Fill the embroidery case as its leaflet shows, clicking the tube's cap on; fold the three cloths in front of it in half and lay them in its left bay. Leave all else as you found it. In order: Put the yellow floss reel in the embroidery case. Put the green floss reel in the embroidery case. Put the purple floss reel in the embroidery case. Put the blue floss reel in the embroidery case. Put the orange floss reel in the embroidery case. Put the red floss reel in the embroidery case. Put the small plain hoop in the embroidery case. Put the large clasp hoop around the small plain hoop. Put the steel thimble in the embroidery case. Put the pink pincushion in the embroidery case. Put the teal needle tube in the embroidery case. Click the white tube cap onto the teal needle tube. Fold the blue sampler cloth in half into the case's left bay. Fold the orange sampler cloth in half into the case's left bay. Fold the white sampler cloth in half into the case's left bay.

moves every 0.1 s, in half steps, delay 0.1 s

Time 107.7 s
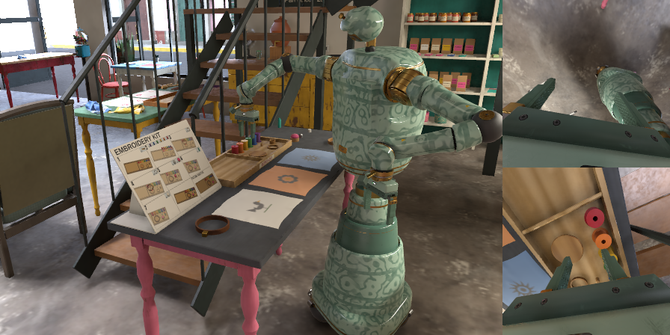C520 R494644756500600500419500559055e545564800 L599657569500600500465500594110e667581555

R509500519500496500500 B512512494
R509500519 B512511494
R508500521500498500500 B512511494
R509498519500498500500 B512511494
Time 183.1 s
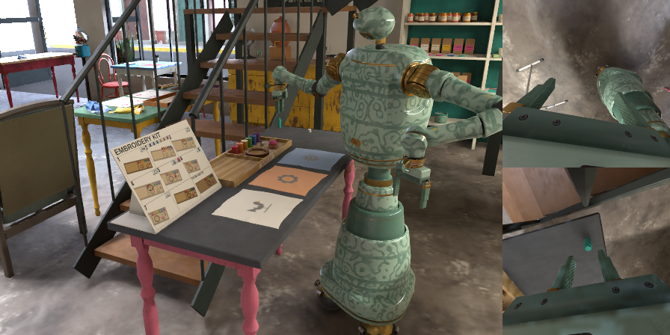C520 R540645880500600499547501588042e590602831 L633657597499600500452499587110e703581593

R504516506
R502508500
hold
R500500500
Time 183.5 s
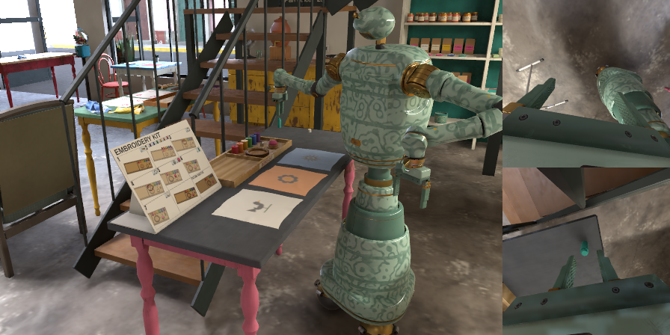C520 R540649882500600500547500588039e589602830 L633657597499600500452500587110e703581593

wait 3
R500506500
R500514500
R500522500
R500526498500500500497
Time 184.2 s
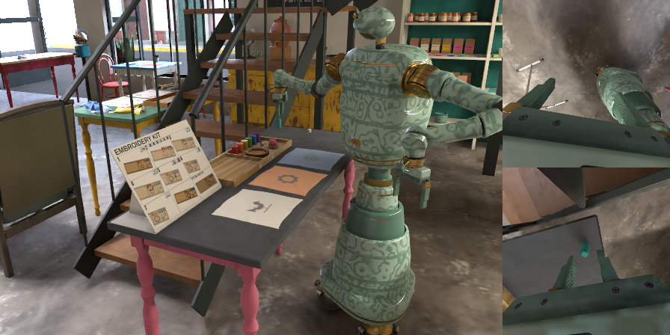C520 R540651882500600500547500588039e589603830 L633657597499600500452500587110e703581593

R500530498
R500530498
R500530498
R500528500500500500497
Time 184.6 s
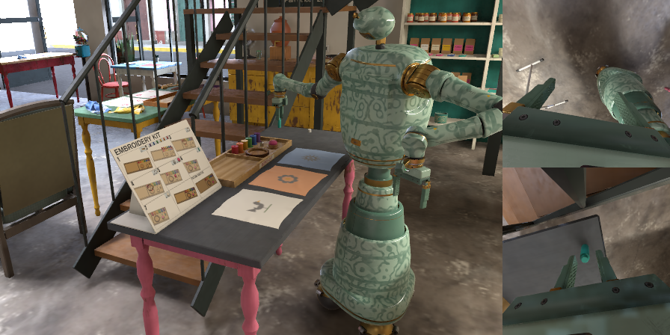C520 R540657882500600500547500588036e589604829 L633657597499600500452500587110e703581593

R500524500
R498516500
R500510498
R500504500
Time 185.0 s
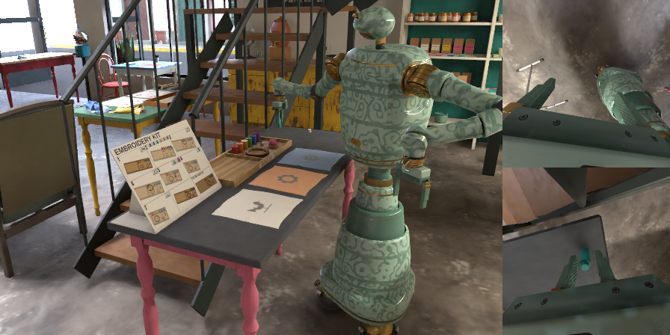C520 R540662882500600500547500588033e588605828 L633657597499600500452500587110e703581593

hold
hold
hold
R500500500500500500497
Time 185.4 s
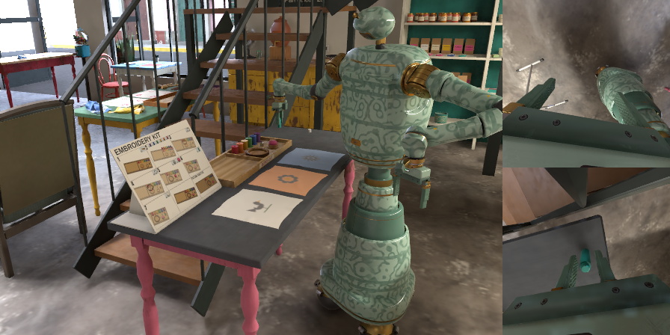C520 R540662882500600500547500588033e588605828 L633657597500600500452500587110e703581593

hold
R500498500500500500497
R500498500
R500500500500500500497
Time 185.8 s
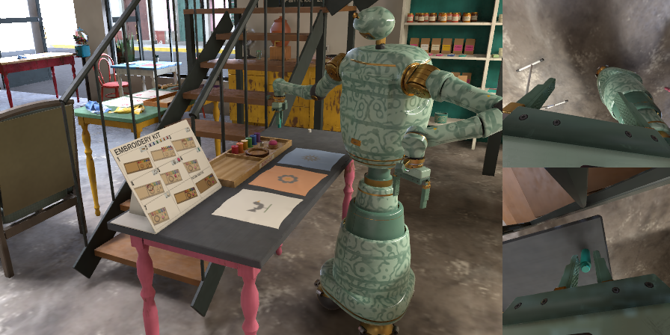C520 R540662882500600500547500588027e588605828 L633657597499600500452500587110e703581593

hold
R500500500500500500497
hold
R502498500500500500497
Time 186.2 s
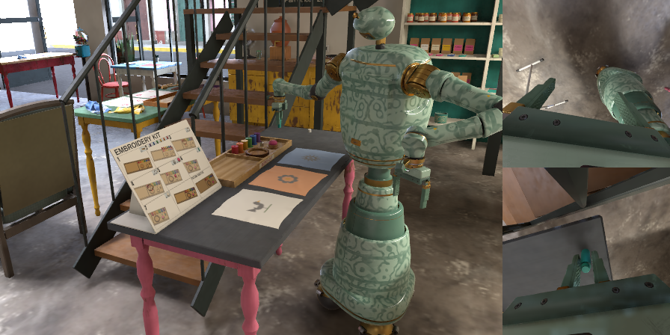C520 R540662882500600500547500588021e588605828 L633657597500600500452500587110e703581593

hold
R500500500500500500497
hold
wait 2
R500482500
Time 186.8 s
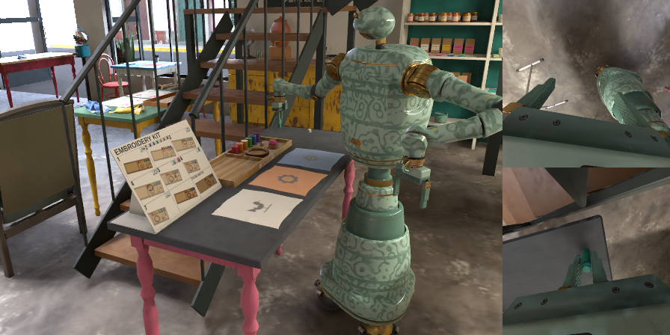C520 R540662882500600500547500588017e588605828 L633657597500600500452500587110e703581593

R500462500
R500440498
R500430494
R498434478e508500501
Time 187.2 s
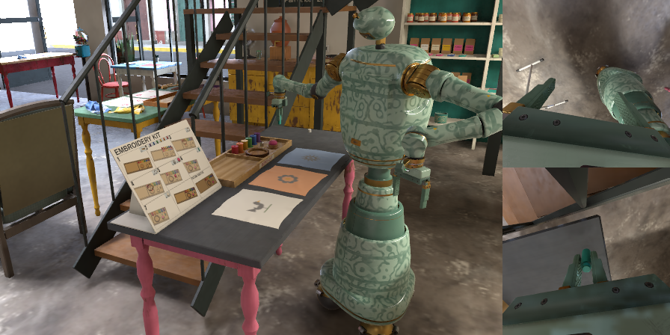C520 R540655882500600500547500588017e589604829 L633657597500600500452500587110e703581593

R493448457
R489470439
R488488427500500498500
R488500421
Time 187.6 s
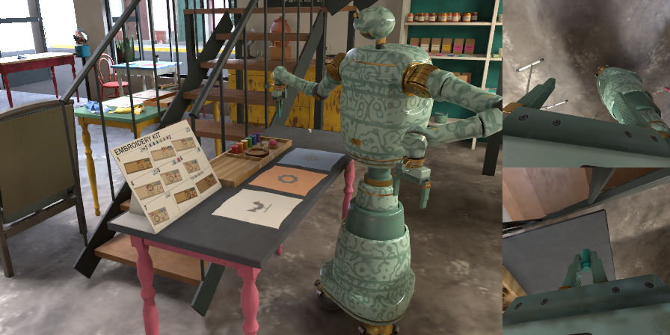C520 R539644874500600500547500588017e592606829 L633657597499600500452500587110e703581593

R486502421e538496505
R486502419e535488509
R488502419
R486500419
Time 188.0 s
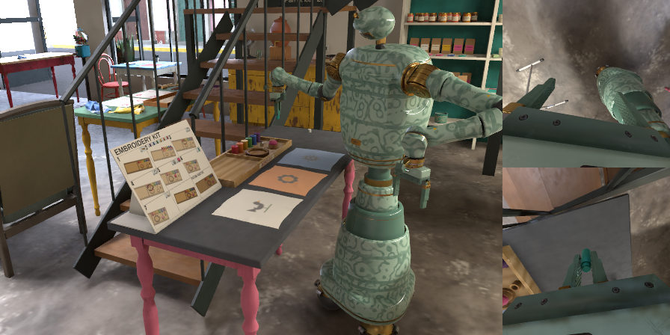C520 R536644858500600501547498588017e600606829 L633657597500600500452500587110e703581593

R486500421
R486502421
R486502419e500498502
R486500419
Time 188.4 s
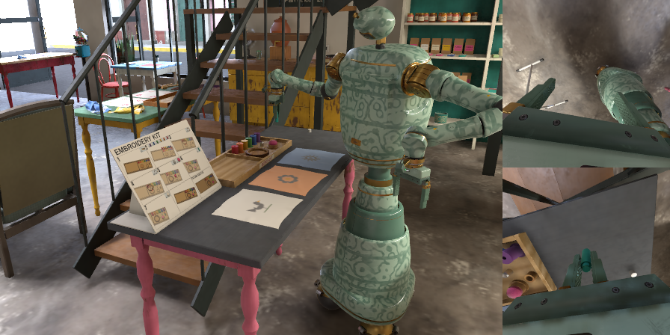C520 R533644841500600501547499588017e602605830 L633657597500600500452500587110e703581593

R486500419
R486500421
R486500421
R486498421e476492504
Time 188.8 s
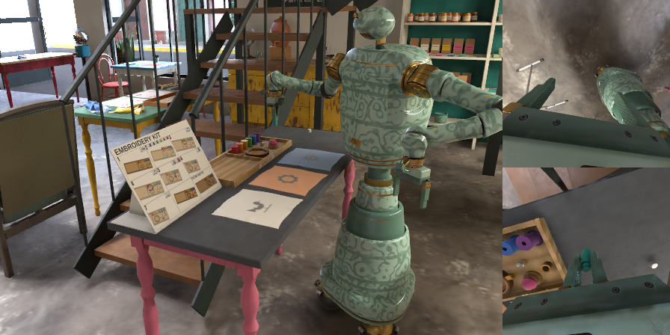C520 R531644825500600501547499588017e601603831 L634657597500600500452500587110e703581593

R486500421
R486500421
R488500421
R488502421
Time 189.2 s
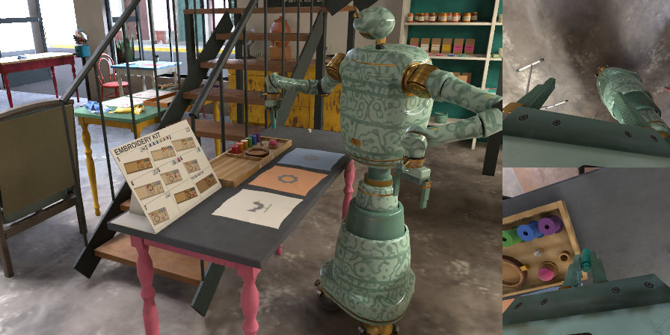C520 R528643808501600501547499588017e595600832 L633657597500600500452500587110e703581593

R488506425e456492497
R490516447
R494524473
R499522492
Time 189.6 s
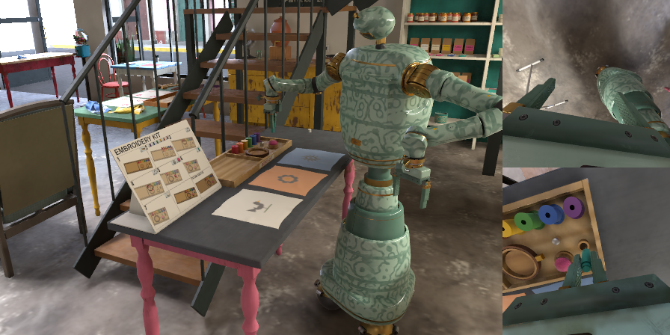C520 R526645794501600501547499588017e586598832 L633657597500600500452500587110e703581593

R500512498
R500504500
hold
hold
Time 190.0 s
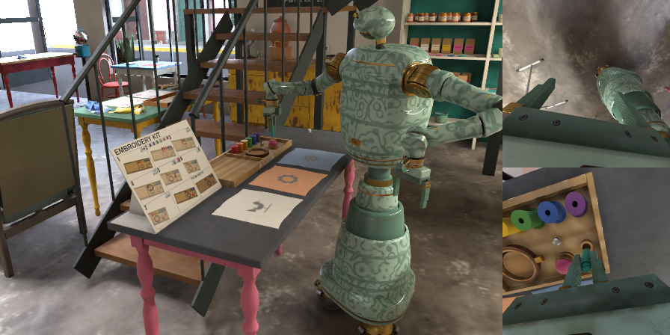C520 R526648793501600500547499588017e586599831 L633657597499600500452500587110e703581593

R500504500
R500510500
R500518500
R500520502
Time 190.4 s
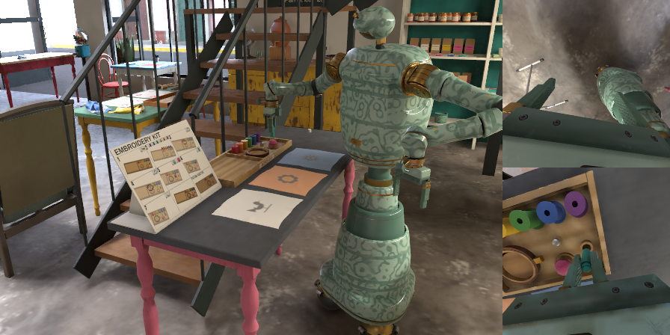C520 R526650793501600500547500588017e586600831 L633657597499600500452500587110e703581593

R500518502
R500512502
R500508500
hold
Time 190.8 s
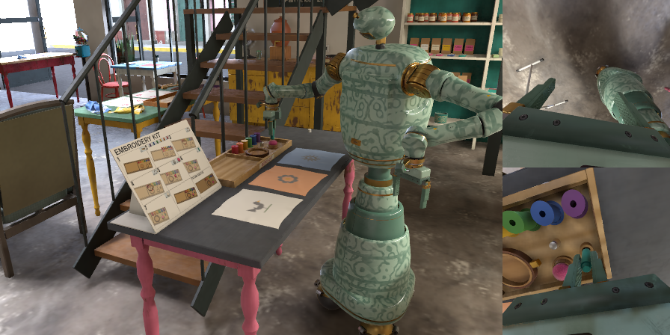C520 R525653793501600500547500588017e587602830 L633657597499600500452500587110e703581593

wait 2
R502500500
R502502500
R500506500
R500508500
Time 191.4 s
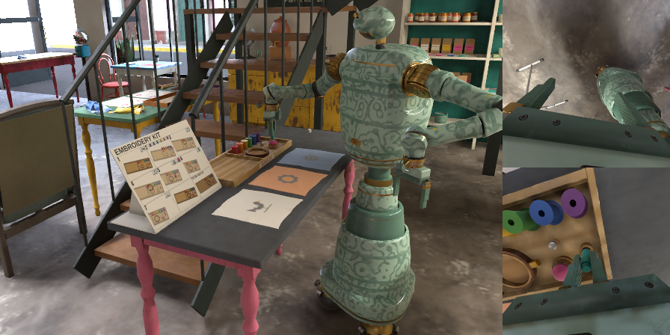C520 R526654793501600500547500588017e587603830 L633657597499600500452500587110e703581593

R500510500
R502510500
R502510500
R500510500
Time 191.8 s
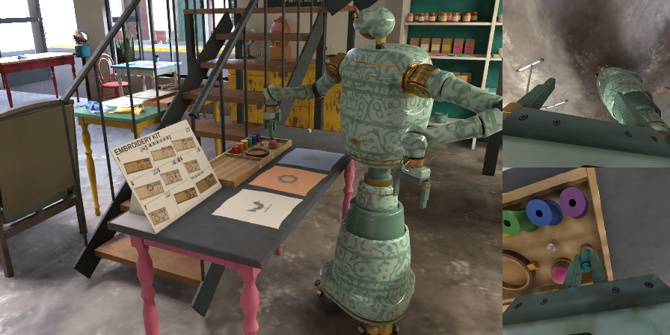C520 R526656793501600500547500588017e588604829 L633657597499600500452500587110e703581593

R500510500e505514492
R500510500
R500510500
R500510500
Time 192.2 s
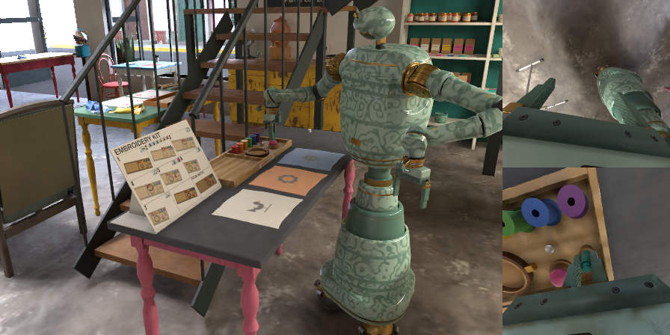C520 R526658793501600500547500588017e588606828 L633657597499600500452500587110e703581593

R500508500
R500500500
hold
hold
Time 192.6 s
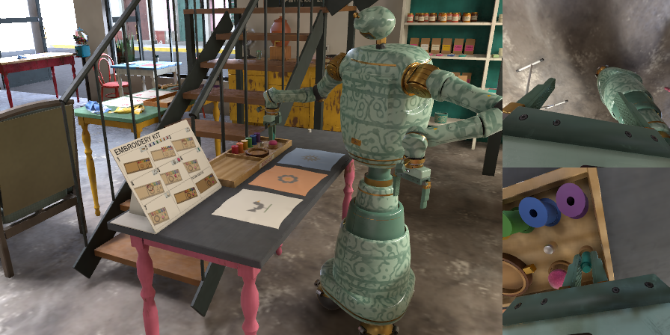C520 R526659793501600500547500588018e589606827 L634658597499600500452499587110e703581593

R502498500
hold
hold
R500500500500500500514
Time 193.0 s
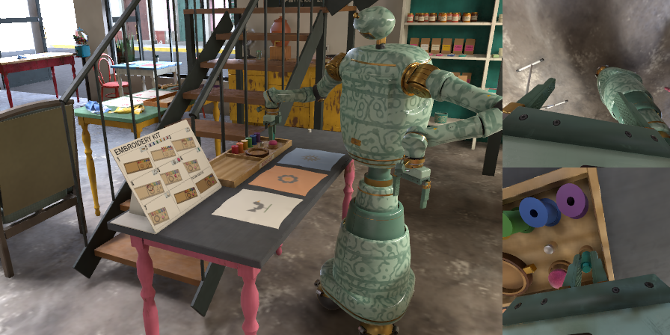C520 R526659793501600500547500588017e589606828 L634657597499600500452500587110e703581593

hold
hold
hold
hold
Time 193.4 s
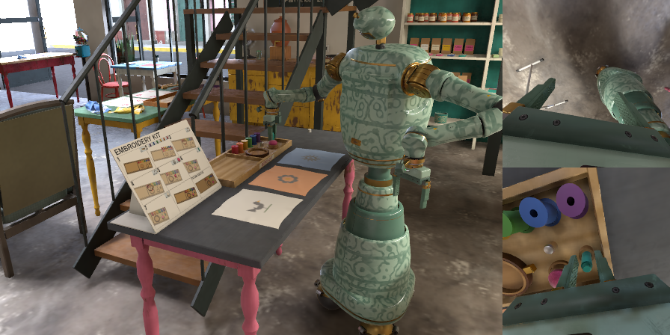C520 R526659793501600500547500588031e589606828 L633657597499600500452500587110e703581593

hold
R500478500
R502456502
R509436509
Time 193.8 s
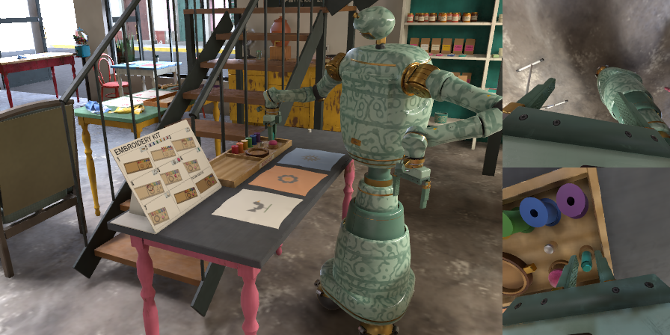C520 R526657793500600500547500588031e588605828 L633657597500600500452500587110e703581593

R521432520
R539452541e549488514
R555478561500500500503e578510502
R563494569e591518495
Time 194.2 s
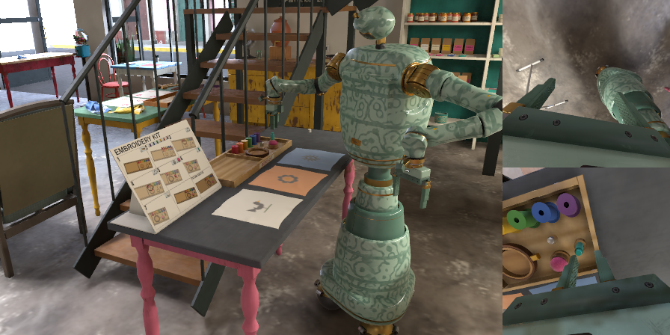C520 R530645797500600500547500588031e592599832 L633658597500600500452499587110e703581593

R565498569e589516489
R565500569e586516483
R565500571e582514478
R565502571e576512476
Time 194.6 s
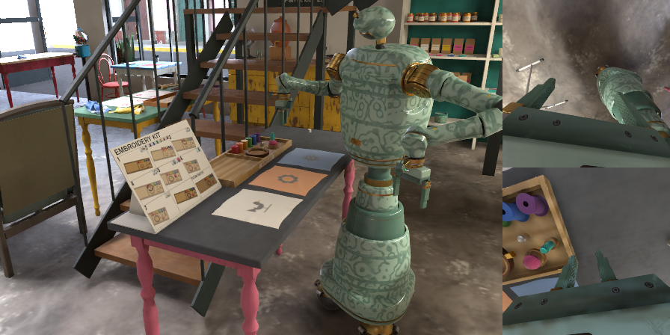C520 R543644811500600500547500588034e611603830 L633657597499600500452499587110e703581593

R565502571e570510473
R565500569e562508473
R565500569e556508472
R565500571e548510472
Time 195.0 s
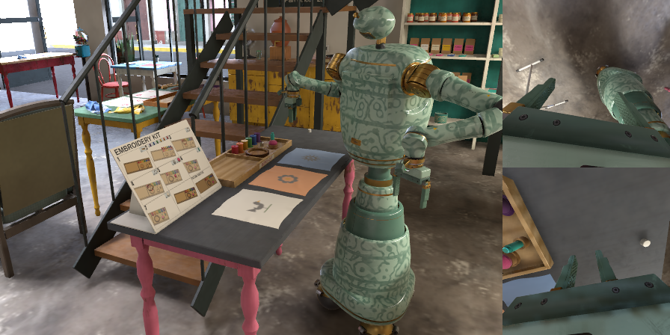C520 R556644826499600500547501588034e626605825 L633657597499600500452500587110e703581593

R563500569500500500503e540510471
R563500569e534510473
R565500569e528508476
R563504567e520510479
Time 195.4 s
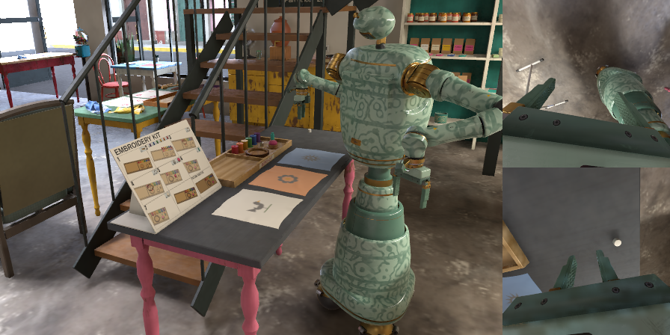C520 R569644841499600499547501588037e635607819 L633657597499600500452499587110e703581593

R559512565502502498500e510518479
R544538550e492542469
R528564532e485552463
R513568513e488540469
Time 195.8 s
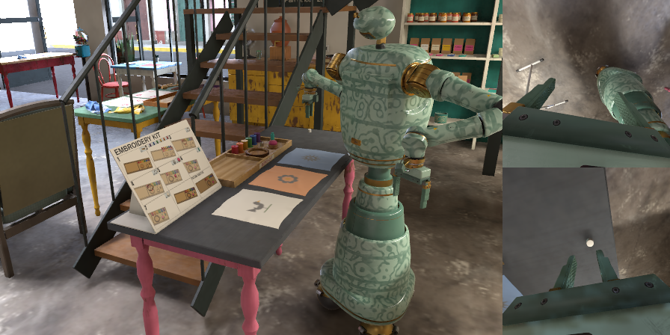C520 R580647853499600500548501588037e637612814 L634657597499600500452499587110e703581593

R504554504
R500534500
R498516500
R500506500
